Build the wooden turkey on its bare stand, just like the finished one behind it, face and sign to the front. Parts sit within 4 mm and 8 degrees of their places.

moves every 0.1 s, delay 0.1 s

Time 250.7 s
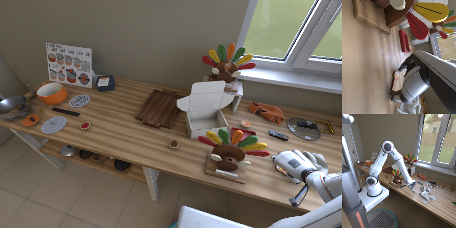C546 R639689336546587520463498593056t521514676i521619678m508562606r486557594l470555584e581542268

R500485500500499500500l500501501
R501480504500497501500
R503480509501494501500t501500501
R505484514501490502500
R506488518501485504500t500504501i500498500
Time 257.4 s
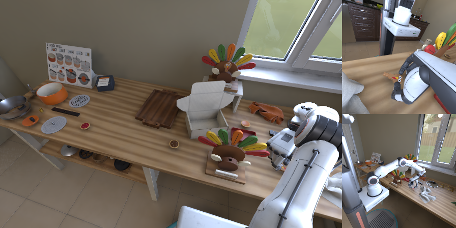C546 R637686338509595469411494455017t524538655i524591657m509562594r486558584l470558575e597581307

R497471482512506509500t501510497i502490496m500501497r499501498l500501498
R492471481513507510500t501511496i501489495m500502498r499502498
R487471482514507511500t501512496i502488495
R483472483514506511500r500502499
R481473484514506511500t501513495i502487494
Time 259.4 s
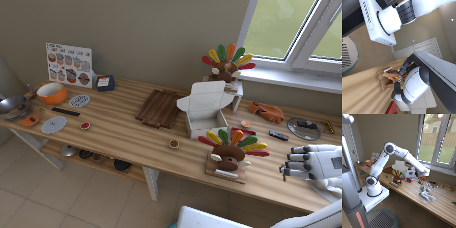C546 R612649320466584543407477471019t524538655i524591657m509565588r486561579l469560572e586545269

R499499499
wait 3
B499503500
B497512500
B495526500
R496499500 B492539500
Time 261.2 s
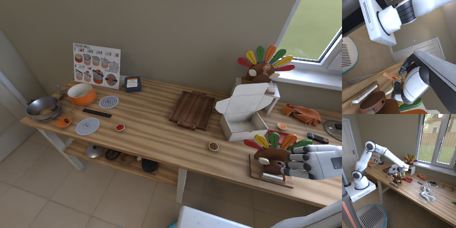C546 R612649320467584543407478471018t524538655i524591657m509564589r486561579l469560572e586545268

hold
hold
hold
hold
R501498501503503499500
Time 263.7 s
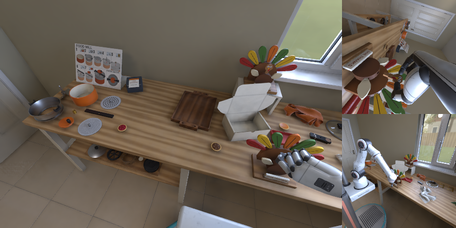C546 R624648333519534592402498521018t524538655i524591657m509564588r486561579l469560572e582541256

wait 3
R500499500
hold
R500499500
hold
hold
R500506501499499500500
R501512502
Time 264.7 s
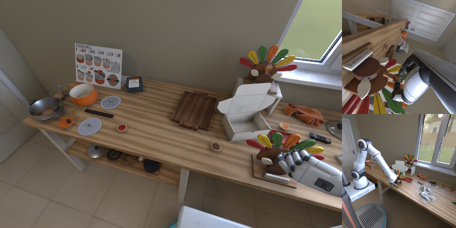C546 R624648333519534592402498521018t524538655i524591657m509564588r486561579l469560572e583541256

R501513502
R500509500
R499506499
R499504500
R499502500
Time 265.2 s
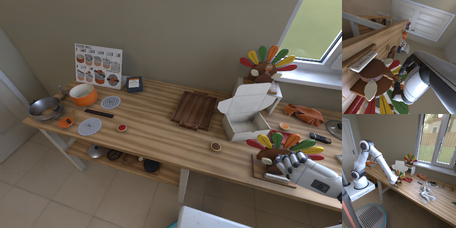C546 R625653334518535592402498520018t524538655i524591657m509564588r486561579l469560572e587543257

hold
hold
R500504500
R500508500
R499510500
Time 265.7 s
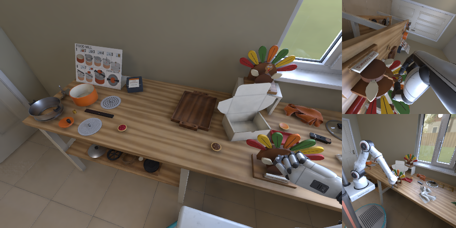C546 R625655334518535592402498520018t524538655i524591657m509564588r486561579l469560572e589544258

R499508500t501506498i501494497
R499504500t500502499i500498499
Rt500499500i500501500
Rt500498500
Rt500497500i500503500
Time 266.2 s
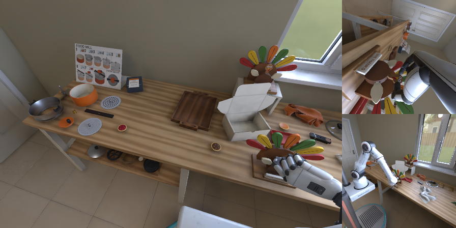C546 R625658334518535592402498520019t524538655i524592657m509564588r486561579l469560572e590545258

Rt499495500i499506500m500499504r500499502l500499502
Rt500497499i499506499m500498509r501495505l501496504
R500500499t500500499m499498512r500499507l501498505
Rt500501500m499499510r500499505l501498508
Rm500500508r500499509
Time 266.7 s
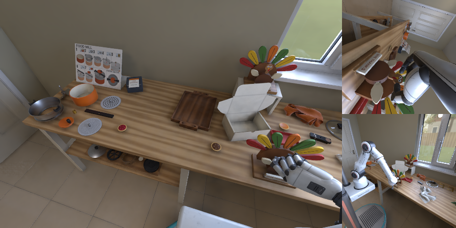C546 R625658334518535592402498520024t523534654i524598657m509561599r486559585l469557576e590546258

R499499500r500498507l500500504
Rr500499506l501500502
Rl501500502
Rm500500501
Rl500499502
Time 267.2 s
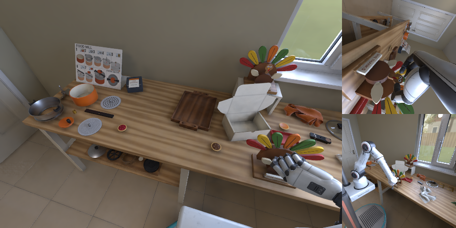C546 R625658334518535592402498520024t523535655i524598656m509561605r486557593l470556583e590545258

hold
hold
hold
R497497492
R495494484
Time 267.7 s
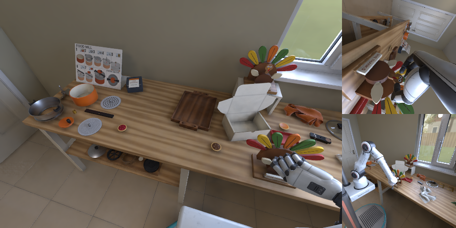C546 R625658334518535592402498520024t523535655i524598656m509561605r486557594l469555584e590545257

R494490476
R494487472
R491484466
R489482462t500498500i500502500
R489483467t497493508i498508509
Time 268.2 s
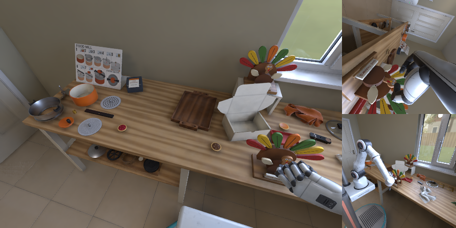C546 R621652318519535592402499520024t523535655i524598656m509561605r486557594l469555584e581540250

R490487476t496490516i498513519
R493493488t499486519i499512518
Rt501489513
Rt502494506i500505504
Rt500496502
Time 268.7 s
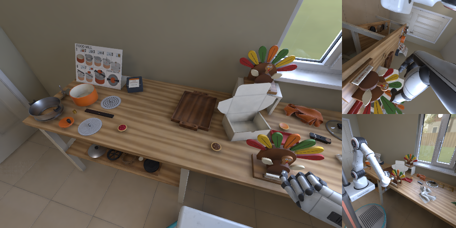C546 R618647309519535592402499520048t522518675i522614677m509561605r486557594l469555584e577538247

Rt500499500
Rt500498500
Rt500499500
hold
hold
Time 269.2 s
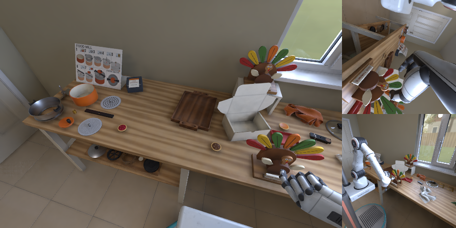C546 R618647310518535592402498520053t522516677i521617678m509561605r486557594l469555584e577538247

hold
hold
hold
hold
hold
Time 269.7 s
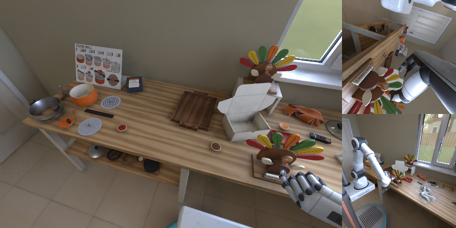C546 R618647310518535592402498520053t522516677i521617678m509561605r486557594l469555584e577538247

hold
hold
hold
hold
hold
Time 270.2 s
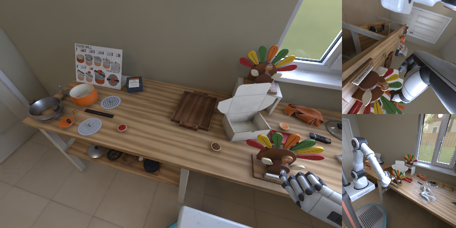C546 R618647310518535592402498520053t522516677i521617678m509561605r486557594l469555584e577538247

done
